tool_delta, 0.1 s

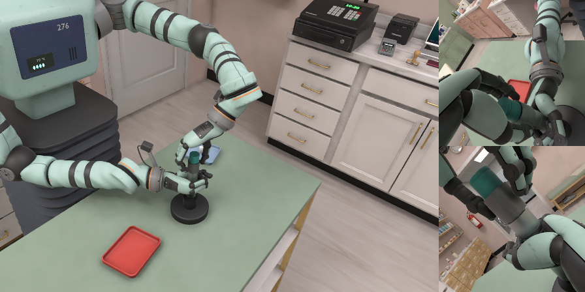R 32 561 616, 83 0 55, 55 0 -83, 0, tips 19 52 93, 17 35 60, 4 33 58. L -9 501 583, 0 100 0, 85 0 53, 34, tips 13 -16 105, 20 -63 105, 5 -62 105. Base. Camera 664, 6 61 79, 99 -10 0

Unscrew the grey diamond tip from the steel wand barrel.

R500501499500500500500t501509494i500500490m500503496 L501497503500500525501t500500500 B500500500
